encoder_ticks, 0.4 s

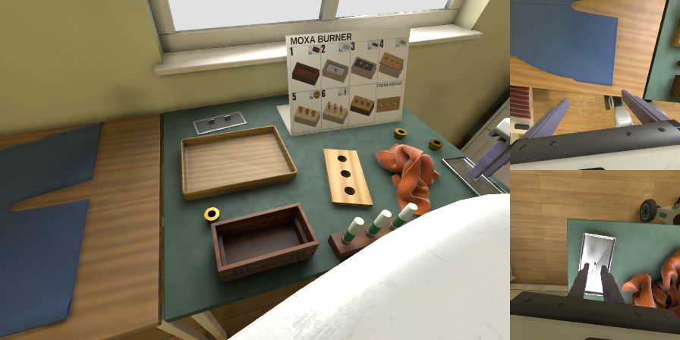R joints 97 104 -105 57 -86 82 -27, 179 -776 836, 0 1 -100, 34 94 1, 28. L joints 106 64 -86 112 104 -104 50, 400 300 1013, 0 0 -100, 0 -100 0, 128. Torso joints 324. Base. Head -30 48. Camera 138 -39 1291, 58 -34 -74, -50 -87 0
3147,3235,852,2696,1066,2983,1737,28,3255,2771,1071,3319,3230,860,2619,128,324,0,0,2048,1706,2594

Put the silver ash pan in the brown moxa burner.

3139,3232,813,2697,1090,2939,1743,28,3255,2771,1071,3319,3230,860,2619,128,324,0,0,2048,1706,2594
